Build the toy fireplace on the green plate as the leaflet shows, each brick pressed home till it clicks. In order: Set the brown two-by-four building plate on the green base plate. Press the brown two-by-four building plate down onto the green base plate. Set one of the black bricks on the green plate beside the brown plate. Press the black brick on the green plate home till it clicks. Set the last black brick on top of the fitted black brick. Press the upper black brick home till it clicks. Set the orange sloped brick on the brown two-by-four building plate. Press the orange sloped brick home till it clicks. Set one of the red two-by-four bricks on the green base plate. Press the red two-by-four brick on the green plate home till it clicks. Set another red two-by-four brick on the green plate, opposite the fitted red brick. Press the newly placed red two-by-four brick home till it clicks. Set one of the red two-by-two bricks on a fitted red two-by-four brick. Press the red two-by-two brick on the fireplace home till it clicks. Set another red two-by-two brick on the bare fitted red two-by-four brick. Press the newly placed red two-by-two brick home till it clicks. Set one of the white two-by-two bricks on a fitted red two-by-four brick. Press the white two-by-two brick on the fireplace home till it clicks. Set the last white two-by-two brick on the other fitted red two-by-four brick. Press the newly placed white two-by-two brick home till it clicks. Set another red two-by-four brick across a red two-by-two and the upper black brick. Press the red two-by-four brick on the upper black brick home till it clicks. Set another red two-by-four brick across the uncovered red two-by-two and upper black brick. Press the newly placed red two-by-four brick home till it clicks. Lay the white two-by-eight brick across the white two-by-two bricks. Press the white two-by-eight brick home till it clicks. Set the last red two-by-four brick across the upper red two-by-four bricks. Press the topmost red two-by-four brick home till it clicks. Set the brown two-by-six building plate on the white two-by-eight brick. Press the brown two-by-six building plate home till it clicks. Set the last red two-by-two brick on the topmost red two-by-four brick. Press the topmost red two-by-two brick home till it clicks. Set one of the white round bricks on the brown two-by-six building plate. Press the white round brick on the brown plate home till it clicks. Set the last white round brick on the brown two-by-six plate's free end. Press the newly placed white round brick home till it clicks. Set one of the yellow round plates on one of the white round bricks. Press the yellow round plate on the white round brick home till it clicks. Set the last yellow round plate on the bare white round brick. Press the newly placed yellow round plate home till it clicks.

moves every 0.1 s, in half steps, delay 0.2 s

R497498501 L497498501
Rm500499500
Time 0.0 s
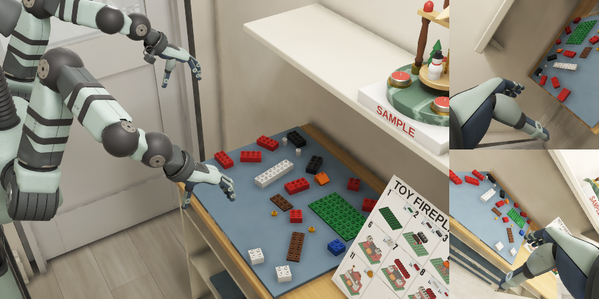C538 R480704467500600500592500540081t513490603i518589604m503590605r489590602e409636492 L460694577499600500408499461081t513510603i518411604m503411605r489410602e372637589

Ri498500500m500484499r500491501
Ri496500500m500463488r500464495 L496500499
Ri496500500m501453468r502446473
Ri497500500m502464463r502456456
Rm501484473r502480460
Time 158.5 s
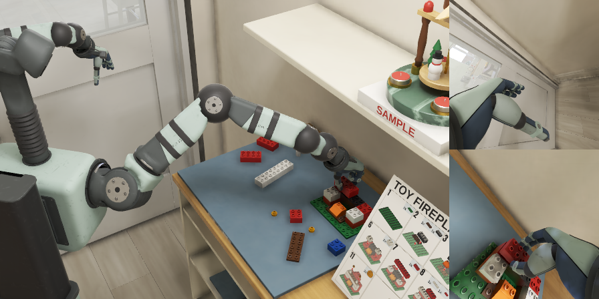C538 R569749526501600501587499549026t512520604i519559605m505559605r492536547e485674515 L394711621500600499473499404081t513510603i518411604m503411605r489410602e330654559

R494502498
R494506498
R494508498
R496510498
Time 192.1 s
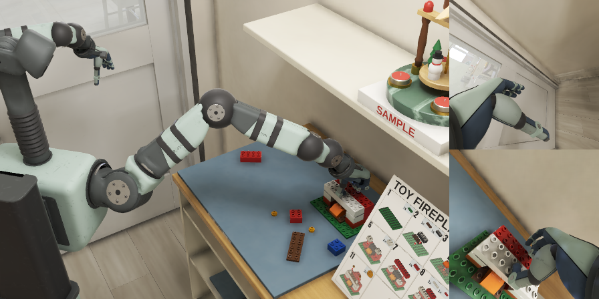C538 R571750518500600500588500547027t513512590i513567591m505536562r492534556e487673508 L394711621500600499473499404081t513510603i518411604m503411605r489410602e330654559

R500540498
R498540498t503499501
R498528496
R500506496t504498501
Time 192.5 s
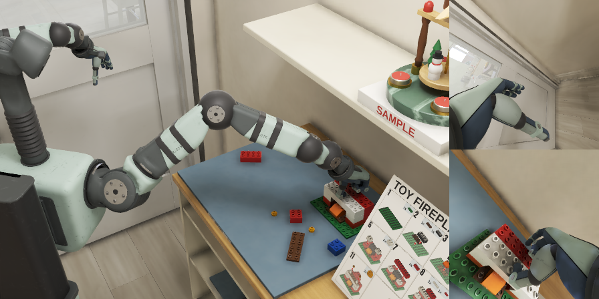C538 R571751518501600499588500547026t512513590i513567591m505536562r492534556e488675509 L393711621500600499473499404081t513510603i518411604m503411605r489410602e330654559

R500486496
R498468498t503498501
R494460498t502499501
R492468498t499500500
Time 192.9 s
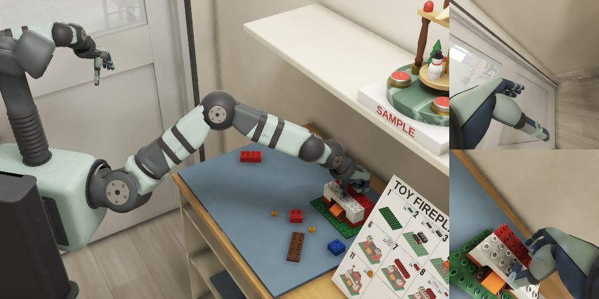C538 R572751518499600499588502547027t514512591i513567591m505536562r492534556e487674508 L395711621500600499473499404081t513510603i518411604m503411605r489410602e330654559

R496482498t498501500
hold
hold
hold
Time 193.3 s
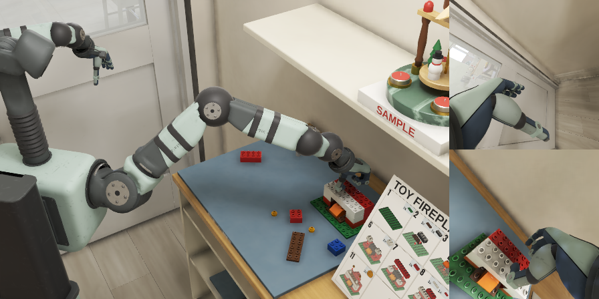C538 R571744518500600500588500547028t514511591i513567591m505536562r492534556e485671507 L394711621500600499473499404081t513510603i518411604m503411605r489410602e330654559

hold
R494494500
R496494500
R498494498
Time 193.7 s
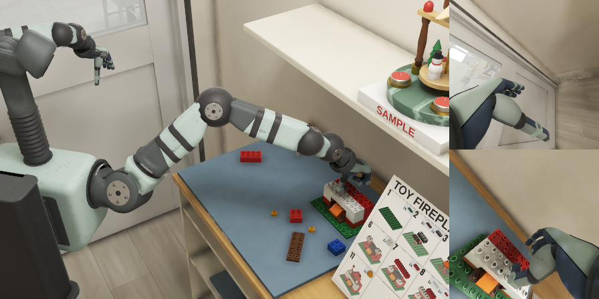C538 R572745518500600500588500547027t513512591i513567591m505536562r492534556e485671507 L394711621500600499473499404081t513510603i518411604m503411605r489410602e330654559

R498494498
hold
hold
hold
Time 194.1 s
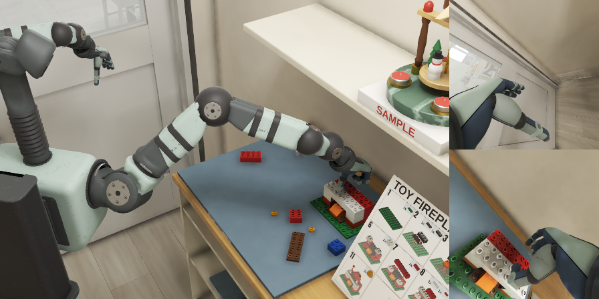C538 R571744518500600500588500547027t513512591i513567591m505536562r492534556e485671507 L394711621500600499473499404081t513510603i518411604m503411605r489410602e330654559

Ri500500502m500500501
Rt500497506i500505508m500501510
Rt501489512i502514513m499508527
Rt501482512i504519510m499532539
Rt500482506i506515504m500551531
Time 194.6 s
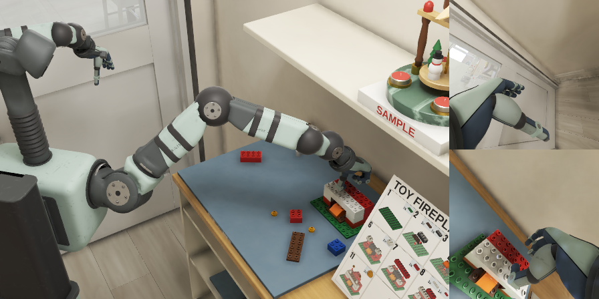C538 R571744518500600500588500547030t513510594i513571597m505536568r492534556e485671507 L394711621500600499473499404081t513510603i518411604m503411605r489410602e330654559

Rt499488501i505507501m501540516
Ri503502500m501524502
Rm501510499
Rt499499500
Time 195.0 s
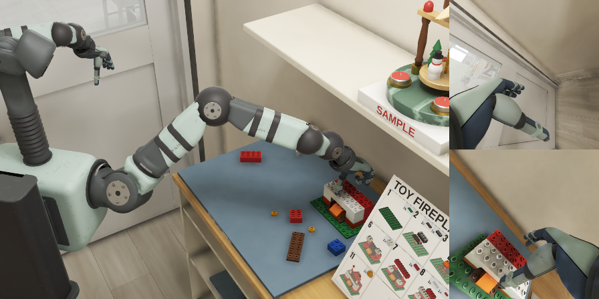C538 R571744518500600500588500547079t514492604i518589604m504579606r492534556e485671507 L394711621500600499473499404081t513510603i518411604m503411605r489410602e330654559

Rm500503500
hold
R492494504500498500500t500503501i500496501m500495501
R480486514500492500500t500506501i500493500m500491500
R460484534500484500500t500509501i500491500m500489500
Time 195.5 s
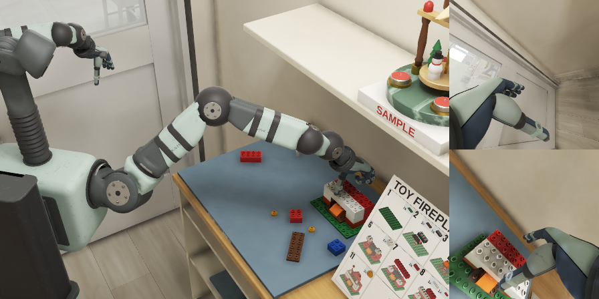C538 R571744518500600500588500547081t513490603i520588605m505589605r492534556e485671507 L394711621500600499473499404081t513510603i518411604m503411605r489410602e330654559

R436490555500474500500t500511500i501492499m500489500
R417496573500464500500t500511500i501492499m500489500
R407504581500460500500t500511500i500491500m500489500
R403512587500458500500t500506500i500495500m500495500e460486548
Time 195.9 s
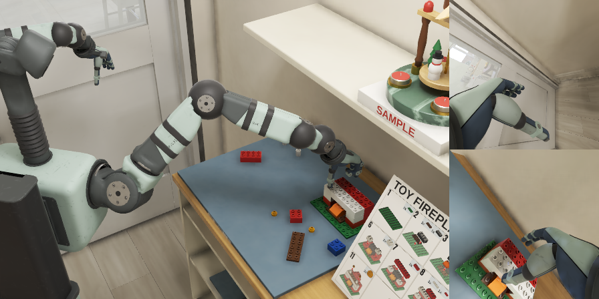C538 R566742523500600500584500554069t513497605i519578606m505579605r492534556e480667511 L394711621500600499473499404081t513510603i518411604m503411605r489410602e330654559

R403518587500458502500t500505500i500495500m500496500
R403520587500458502500t500504500
R403522587500458502500t500509499i500495500m500495499r500500499
R403522585500458500500t500501500i500499500m500499500r500499500
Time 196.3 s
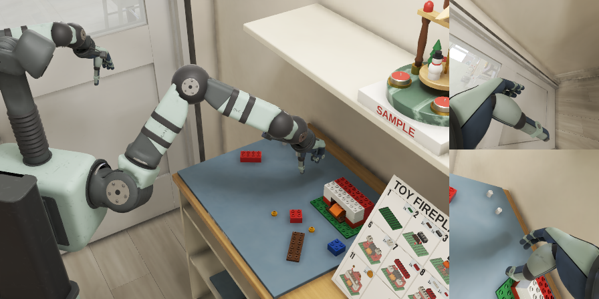C538 R543744544500600499561500580048t513508604i520569605m505569605r492534556e471663520 L394711621500600499473499404081t513510603i518411604m503411605r489410602e330654559

R403522585502458500500t500503500i500498500m500498500r500499500
R405520583502460502500t500498500i500501500m500501500
R413518577500464502500t500499500m500501500
R429512561500470502500r500501500
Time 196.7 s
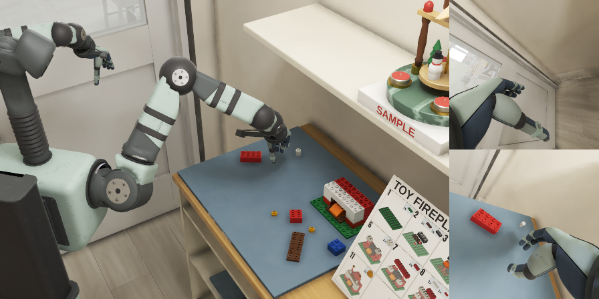C538 R522749563501600500532500595040t513513604i520566605m505566605r492533555e463662529 L394711621500600499473499404081t513510603i518411604m503411605r489410602e330654559

R452508540500480500500
R472504520500488500500
R488500506
hold
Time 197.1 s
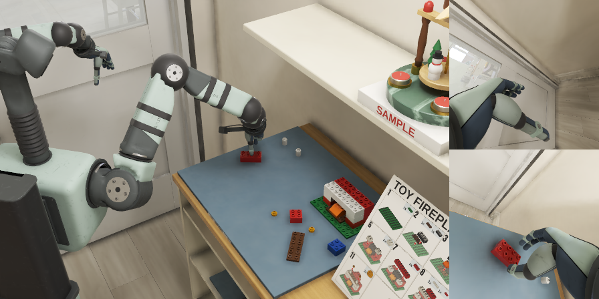C538 R508752576500600500512500599041t513512604i520567605m505566605r492534555e458664535 L394711621500600499473499404081t513510603i518411604m503411605r489410602e330654559

hold
hold
R502520498
R504538498500498500500
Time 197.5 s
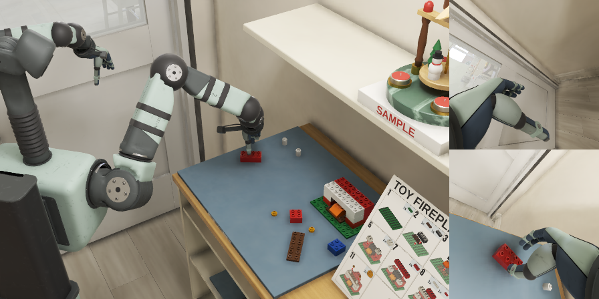C538 R506752578500600500508500600042t513512604i520567605m505566605r492534556e458664536 L394711621500600499473499404081t513510603i518411604m503411605r489410602e330654559

R502536498
R500524498
R498510496
hold
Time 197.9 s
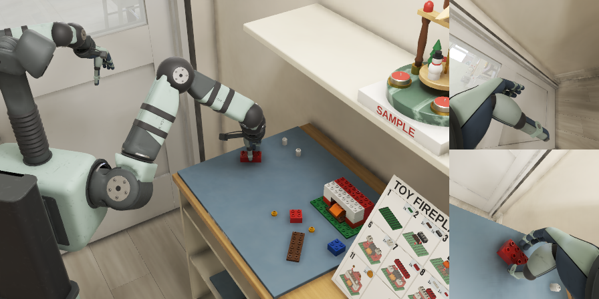C538 R507759578500600500507500600042t513512604i520567605m505567605r492534556e461667537 L394711621500600499473499404081t513510603i518411604m503411605r489410602e330654559

R496498498
hold
hold
hold
Rt500504500i500497500m500497500
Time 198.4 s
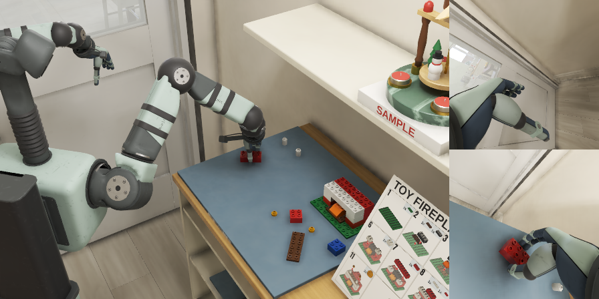C538 R507760578500600500507500600042t513512604i520567605m505567605r492534556e461668538 L394711621500600499473499404081t513510603i518411604m503411605r489410602e330654559

Rt500507500i500493500m500493500
Rt500510500i500490500m500490500
Rt500511500i500489500m500489500
Rt500501500i499500500m500500499
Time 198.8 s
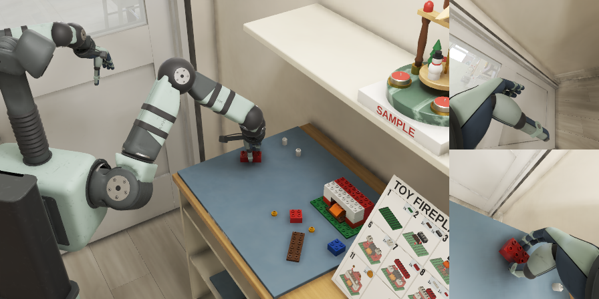C538 R507760578500600500507500600033t513517604i520562605m505562605r492534556e461668538 L394711621500600499473499404081t513510603i518411604m503411605r489410602e330654559

Rt501507498i499498499m500498498r500500499
Rt501515496i499495498m500495497r500500497
Rt501518495i499493498m500493498
R500494498t501518495i499490498m500491498
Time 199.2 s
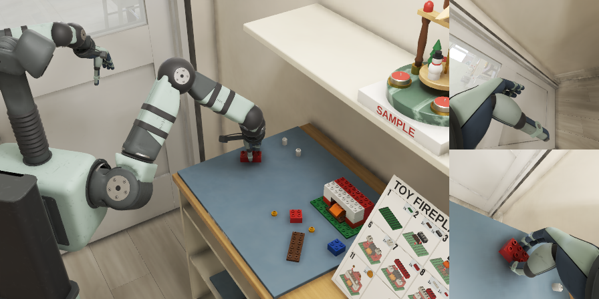C538 R507760578500600500507500600028t513519604i520560605m505560605r492534555e461668538 L394711621500600499473499404081t513510603i518411604m503411605r489410602e330654559

R502488496500502500500r500500498e496500504
R512478486500508500500r500500498
R530468470502514498500r500500498
R550458452502522498500
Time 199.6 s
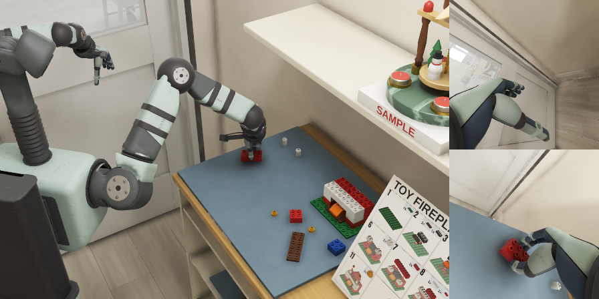C538 R508758577500600500509500600026t513520604i520559605m505559605r492534552e461667538 L394711621500600499473499404081t513510603i518411604m503411605r489410602e330654559

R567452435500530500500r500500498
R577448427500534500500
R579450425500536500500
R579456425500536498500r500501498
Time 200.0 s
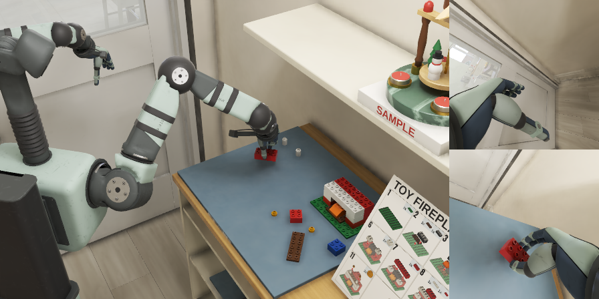C538 R520750566500600500527500596026t513520604i520559605m506559605r492534550e463664531 L394711621500600499473499404081t513510603i518411604m503411605r489410602e330654559

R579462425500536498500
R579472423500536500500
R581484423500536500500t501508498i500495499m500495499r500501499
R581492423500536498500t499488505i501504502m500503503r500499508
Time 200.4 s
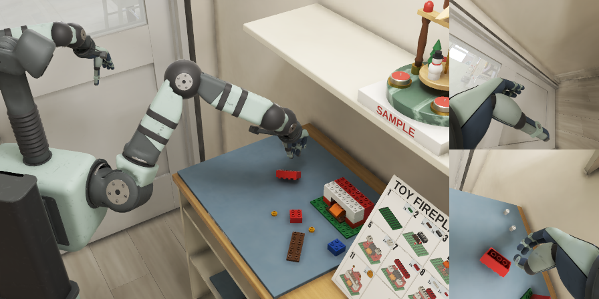C538 R538741550500600500552500585005t514534601i519551604m505552603r492535548e467661522 L394711621500600499473499404081t513510603i518411604m503411605r489410602e330654559

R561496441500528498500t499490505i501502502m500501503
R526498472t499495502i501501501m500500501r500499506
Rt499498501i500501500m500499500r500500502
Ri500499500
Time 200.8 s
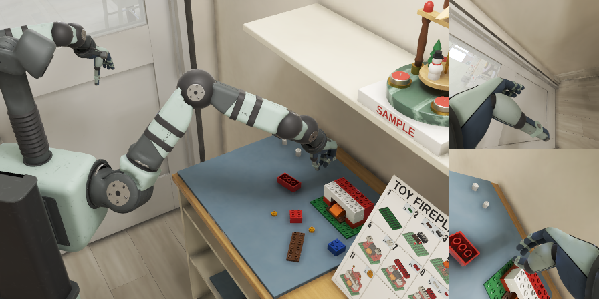C538 R553741536500600500570500571012t513528604i520552605m505552605r492534554e475664515 L395711621500600499473499404081t513510603i518411604m503411605r489410602e330654559

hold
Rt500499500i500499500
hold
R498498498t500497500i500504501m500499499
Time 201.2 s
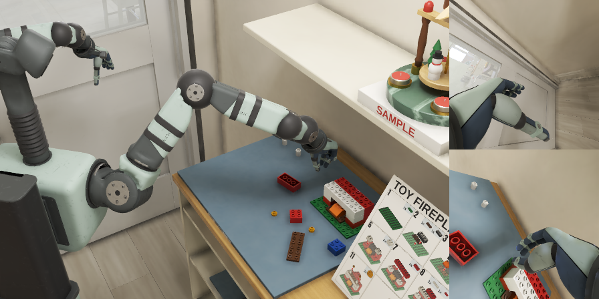C538 R553740536500600500570500572011t512527605i520551605m505551605r492534555e475664515 L394711621500600499473499404081t513510603i518411604m503411605r489410602e330654559

Rt500487502i499516503m499490491
Rt500476502i497527502m499485476
Rt501471500i496529499m500488467
Rt501474497i496523496m501494470
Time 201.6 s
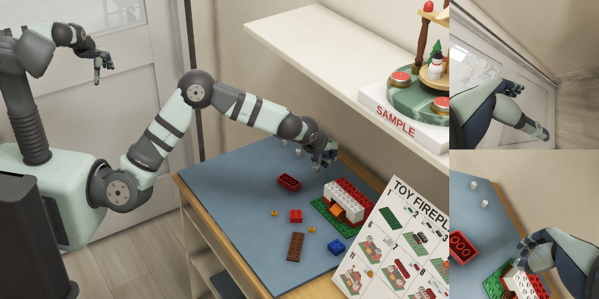C538 R553741536500600500570500572020t512520606i519561608m505545600r492534555e475664515 L394711621500600499473499404081t513510603i518411604m503411605r489410602e330654559

Ri495512496m501499483
hold
Rm500501496
Rt500501500i500499500
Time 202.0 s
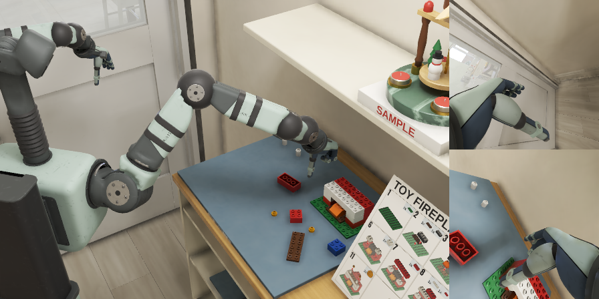C538 R553741536500600500570500572057t513492604i514586605m505536566r492534555e475664515 L394711621500600499473499404081t513510603i518411604m503411605r489410602e330654559

R494498500502506502500t500504501i500497500
R492498500504514504500t500505501
R486498502510528508500t500508502i500497501m500500499
R480498504516542510500t500502500i500505499
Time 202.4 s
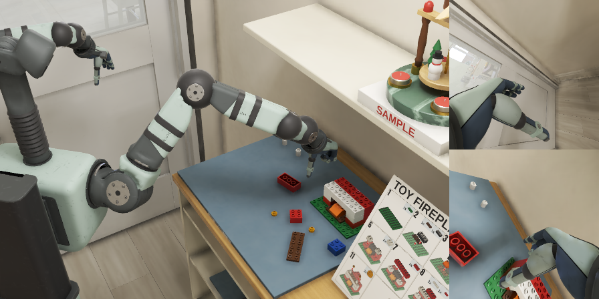C538 R553741536499600501571500570055t513492604i513582606m505537563r492534555e475663515 L394711621500600499473499404081t513510603i518411604m503411605r489410602e330654559

R474498504520552512500t500502500i500504499
R472496504524558512500t500509501i500494501m500500499r500500499
R470498504526560508500t499499500i500503499m500500501r500500501
R470498504526560506500t499500500i500503499m500500501
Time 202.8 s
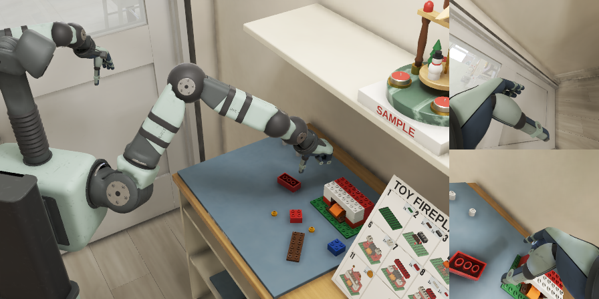C538 R549741538493599515591500542049t513497605i513582606m505537562r492534555e470660516 L394711621500600499473499404081t513510603i518411604m503411605r489410602e330654559

R470498504526558504500t500495499r500500501
R468500504526558500500t500497499
R466502504526560496500
R466500506526560494500
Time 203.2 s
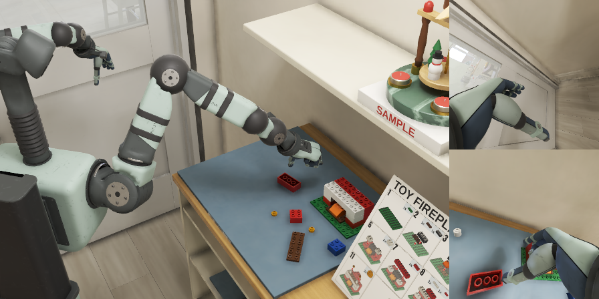C538 R543740540501593536600500498048t513498605i513580606m505537563r492534556e460656519 L394711621500600499473499404081t513510603i518411604m503411605r489410602e330654559

R466500508526560492500
R466500508526558490500
R468502508524556486500
R470502508520552486500
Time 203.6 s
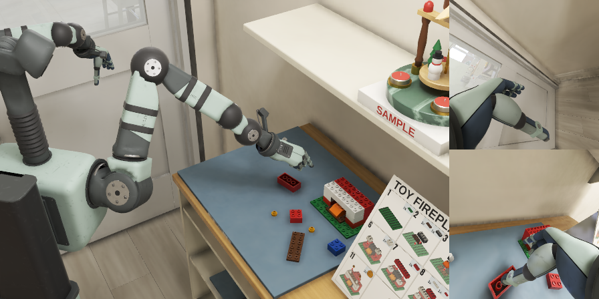C538 R536740542524585547589500454050t513496604i513580607m505537563r492534556e448655529 L394711621500600499473499404081t513510603i518411604m503411605r489410602e330654559

R478500506514538490500
R486500502508526492500e468526536
R492516500504514496500e488526532
R496536498e510526528
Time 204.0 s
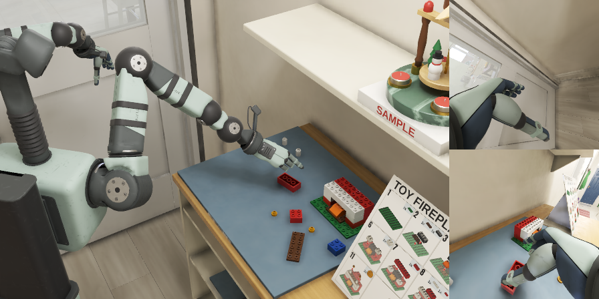C538 R532740544547576545569500427050t513496604i513580607m505537563r492534556e436661541 L394711621500600499473499404081t513510603i518411604m503411605r489410602e330654559

R500546498e522528526
R500546498e522530526
R498530498
R498510498
